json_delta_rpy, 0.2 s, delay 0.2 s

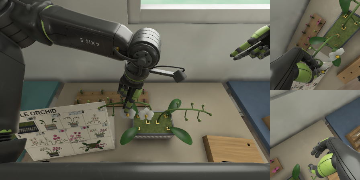R 431 -366 435, -2 55 -83, 44 -74 -50, 25, tips 15 27 124, 23 67 125, 6 67 125, -10 40 66, -21 39 60. L 268 26 331, -57 34 -75, -79 3 61, 0, tips 14 -38 125, 22 -51 124, 6 -51 124, -10 -43 56, -22 -41 51. Base. Head 0 54. Camera 95 -2 683, 58 0 -81, 0 -100 0

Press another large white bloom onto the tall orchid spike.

{"left": {"position": {"x": -0.1, "y": 0.1, "z": -0.5}, "thumb": {"thumb_x": -1.7, "thumb_y": 14.4, "thumb_z": 4.2}, "index": {"index_x": 0.5, "index_y": -8.5, "index_z": 2.3}, "middle": {"middle_x": 0.2, "middle_y": -8.1, "middle_z": 2.8}}}
